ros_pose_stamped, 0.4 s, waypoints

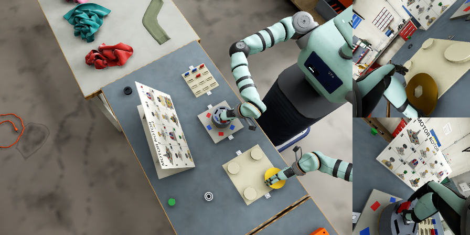R 571 -62 144, -6 -11 -99, 86 -50 1, 12, tips 13 22 104, 13 55 105, 6 37 53. L 485 280 43, 8 -1 -100, -100 1 -8, 81, tips 13 22 96, 17 -101 97, 3 -102 98. Base. Camera 930 186 1279, -14 -31 -94, -86 50 -4
right_pose: {position: {x: 0.5713, y: -0.0624, z: 0.1443}, orientation: {x: 0.866, y: 0.496, z: -0.052, w: 0.034}}
right_gripper: {position: 0.0119}
right_thumb: {thumb_x: 0.0130, thumb_y: 0.0219, thumb_z: 0.1042}
right_index: {index_x: 0.0130, index_y: 0.0555, index_z: 0.1052}
right_middle: {middle_x: 0.0056, middle_y: 0.0373, middle_z: 0.0533}
left_pose: {position: {x: 0.4852, y: 0.2803, z: 0.0435}, orientation: {x: -0.704, y: 0.709, z: -0.031, w: 0.027}}
left_gripper: {position: 0.0806}
left_thumb: {thumb_x: 0.0127, thumb_y: 0.0222, thumb_z: 0.0962}
left_index: {index_x: 0.0174, index_y: -0.1013, index_z: 0.0972}
left_middle: {middle_x: 0.0031, middle_y: -0.1018, middle_z: 0.0984}
base: {forward: 0.0000, left: 0.0000, turn_left: 0.000}

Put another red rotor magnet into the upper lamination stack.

right_pose: {position: {x: 0.5704, y: -0.0639, z: 0.1435}, orientation: {x: 0.866, y: 0.497, z: -0.053, w: 0.033}}
right_gripper: {position: 0.0000}
right_thumb: {thumb_x: 0.0136, thumb_y: 0.0334, thumb_z: 0.1011}
right_index: {index_x: 0.0144, index_y: 0.0449, index_z: 0.1021}
right_middle: {middle_x: 0.0056, middle_y: 0.0374, middle_z: 0.0532}
left_pose: {position: {x: 0.4853, y: 0.2805, z: 0.0435}, orientation: {x: -0.705, y: 0.708, z: -0.031, w: 0.024}}
left_thumb: {thumb_x: 0.0126, thumb_y: 0.0230, thumb_z: 0.0968}
left_index: {index_x: 0.0173, index_y: -0.1015, index_z: 0.0971}
left_middle: {middle_x: 0.0031, middle_y: -0.1017, middle_z: 0.0985}
base: {forward: 0.0001, left: -0.0001, turn_left: 0.000}
